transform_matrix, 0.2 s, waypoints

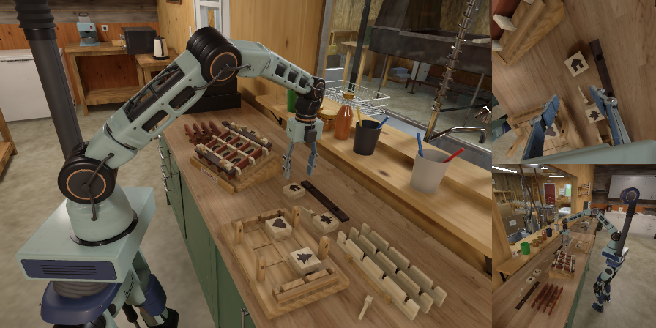R 540 312 139, -1 0 -100, 95 32 -1, 73. Base. Camera 369 -561 650, 0 87 -49, 100 2 2
matrix: -0.322 0.947 -0.008 0.540 0.947 0.322 0.001 0.312 0.003 -0.007 -1.000 0.139; gripper: 0.073
base: 0.000 0.000 0.000

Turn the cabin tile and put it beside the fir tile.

matrix: -0.503 0.864 0.000 0.543 0.864 0.503 0.000 0.360 0.000 0.000 -1.000 0.119
